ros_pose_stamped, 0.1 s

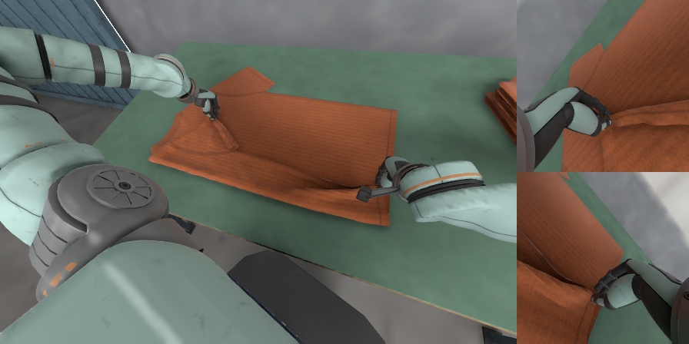R 453 -6 34, 1 0 -100, 95 31 1, 5, tips 13 30 105, 17 48 105, 4 48 105. L 410 499 26, -17 -4 -98, -96 -22 17, 0, tips 13 -39 102, 18 -48 105, 2 -44 103. Base. Head 38 50. Camera 165 49 467, 32 39 -86, 60 -79 -14
right_pose: {position: {x: 0.4530, y: -0.0059, z: 0.0343}, orientation: {x: 0.588, y: 0.809, z: 0.003, w: 0.001}}
right_gripper: {position: 0.0049}
right_thumb: {thumb_x: 0.0128, thumb_y: 0.0304, thumb_z: 0.1046}
right_index: {index_x: 0.0174, index_y: 0.0482, index_z: 0.1054}
right_middle: {middle_x: 0.0037, middle_y: 0.0476, middle_z: 0.1052}
left_pose: {position: {x: 0.4104, y: 0.4991, z: 0.0260}, orientation: {x: 0.779, y: -0.621, z: -0.054, w: 0.068}}
left_gripper: {position: 0.0000}
left_thumb: {thumb_x: 0.0133, thumb_y: -0.0386, thumb_z: 0.1019}
left_index: {index_x: 0.0181, index_y: -0.0485, index_z: 0.1054}
left_middle: {middle_x: 0.0016, middle_y: -0.0442, middle_z: 0.1031}
base: {forward: 0.0000, left: 0.0000, turn_left: 0.000}
head: {pan: 0.664, tilt: 0.873}

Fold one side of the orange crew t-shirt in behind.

right_pose: {position: {x: 0.4506, y: -0.0051, z: 0.0308}, orientation: {x: 0.588, y: 0.809, z: 0.003, w: 0.001}}
right_gripper: {position: 0.0050}
right_thumb: {thumb_x: 0.0130, thumb_y: 0.0311, thumb_z: 0.1047}
right_index: {index_x: 0.0175, index_y: 0.0479, index_z: 0.1052}
right_middle: {middle_x: 0.0037, middle_y: 0.0478, middle_z: 0.1053}
left_pose: {position: {x: 0.4104, y: 0.4991, z: 0.0262}, orientation: {x: 0.779, y: -0.621, z: -0.054, w: 0.068}}
left_thumb: {thumb_x: 0.0153, thumb_y: -0.0536, thumb_z: 0.0939}
left_index: {index_x: 0.0166, index_y: -0.0330, index_z: 0.0984}
left_middle: {middle_x: 0.0036, middle_y: -0.0407, middle_z: 0.1016}
base: {forward: -0.0001, left: 0.0001, turn_left: 0.000}
